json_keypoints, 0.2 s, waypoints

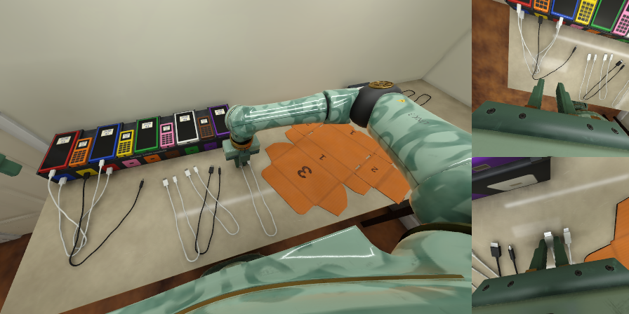R 465 -121 772, 0 0 -100, 0 -100 0, 15. L 411 330 1035, 1 0 -100, 0 -100 0, 25. Base. Camera 175 -20 1267, 54 -16 -83, -28 -96 0
{"right": {"points": [465.2, -121.5, 892.2, 465.0, -104.1, 772.2, 465.1, -138.9, 772.2]}, "left": {"points": [410.3, 330.2, 1154.7, 411.0, 307.5, 1034.8, 411.0, 352.2, 1034.6]}, "base": [0.0, 0.0, 0.000]}

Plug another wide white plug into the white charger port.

{"right": {"points": [469.3, -116.1, 910.8, 469.2, -102.4, 790.8, 469.3, -130.0, 790.8]}, "left": {"points": [410.6, 330.1, 1154.8, 411.3, 307.4, 1034.9, 411.3, 352.1, 1034.8]}, "base": [0.0, -0.1, 0.000]}
